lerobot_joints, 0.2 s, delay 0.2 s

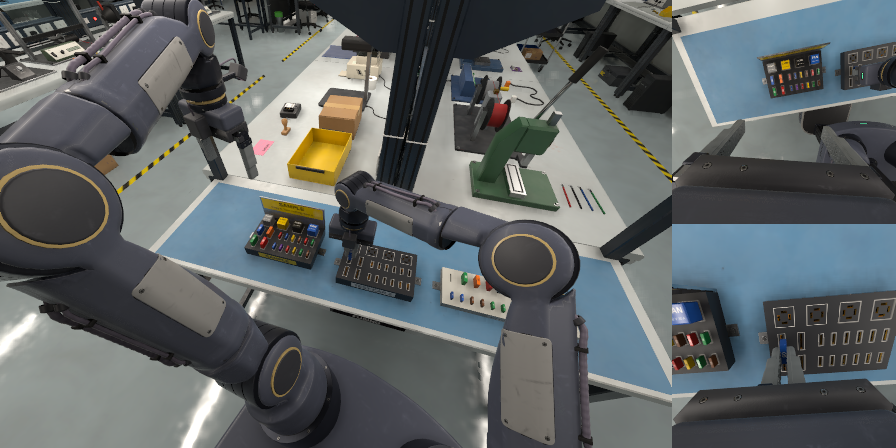R joints -37 66 29 66 -40 74 57, 398 214 73, 0 0 -100, 28 -96 0, 8. L joints 9 -6 -14 77 -20 100 -28, 299 456 338, 0 0 -100, 0 -100 0, 110. Torso joints 481. Base. Camera 39 43 651, 56 34 -76, 52 -85 0
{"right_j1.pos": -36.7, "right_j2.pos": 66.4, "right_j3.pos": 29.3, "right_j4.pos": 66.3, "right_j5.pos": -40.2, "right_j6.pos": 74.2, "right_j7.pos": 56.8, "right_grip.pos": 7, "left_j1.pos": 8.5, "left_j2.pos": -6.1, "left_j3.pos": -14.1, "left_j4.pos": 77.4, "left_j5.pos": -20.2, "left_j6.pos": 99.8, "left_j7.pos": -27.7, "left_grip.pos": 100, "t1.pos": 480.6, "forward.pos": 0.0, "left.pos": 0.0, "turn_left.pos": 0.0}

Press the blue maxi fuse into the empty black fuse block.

{"right_j1.pos": -36.4, "right_j2.pos": 68.2, "right_j3.pos": 28.3, "right_j4.pos": 66.9, "right_j5.pos": -40.8, "right_j6.pos": 71.8, "right_j7.pos": 57.1, "right_grip.pos": 0, "left_j1.pos": 8.6, "left_j2.pos": -5.8, "left_j3.pos": -14.3, "left_j4.pos": 77.3, "left_j5.pos": -20.1, "left_j6.pos": 99.7, "left_j7.pos": -27.8, "left_grip.pos": 100, "t1.pos": 480.5, "forward.pos": 0.0, "left.pos": 0.2, "turn_left.pos": 0.0}
